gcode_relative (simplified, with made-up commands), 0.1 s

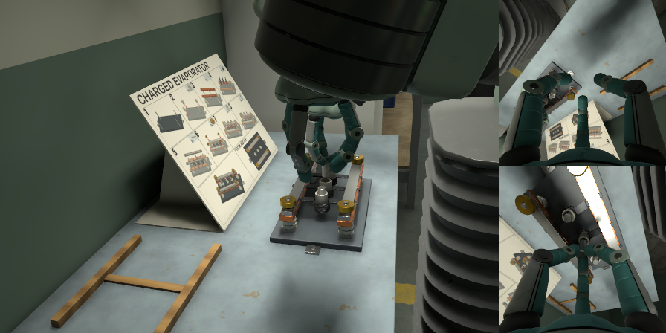R 391 -41 965, 5 -4 -100, -50 87 -6, 8, tips 0 -13 145, 10 6 145, -10 6 145. L 372 191 1051, 0 0 -100, 22 98 0, 40, tips 0 28 146, 24 -14 146, -24 -14 147. Base. Camera 272 738 1289, 31 -87 -39, -95 -30 -8

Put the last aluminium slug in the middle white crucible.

T1 G91 G1 X1.0 Y0.1 Z-0.1 A0.1 B0.9 C0.0 S0.0
T2 G91 G1 X0.0 Y0.0 Z0.0 A0.0 B0.0 C0.0 S39.7
